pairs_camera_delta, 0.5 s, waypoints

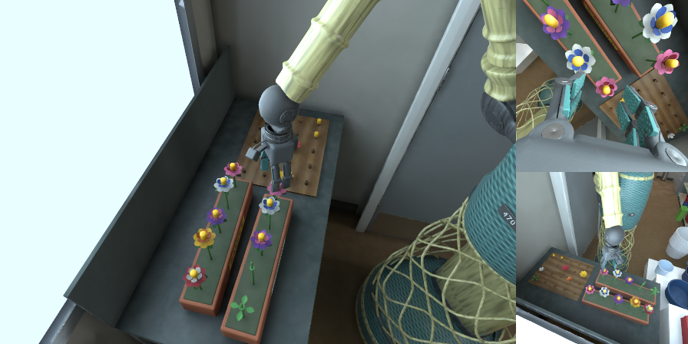R 46 7 836, 0 64 77, -35 -72 60, 65. Base. Camera 912, -2 -63 -78

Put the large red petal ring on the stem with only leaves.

position x=+49 y=-94 z=+170 rotation rx=+0.6 ry=+3.8 rz=+4.2 | base forward=+0 left=+0 turn_left=+0.0
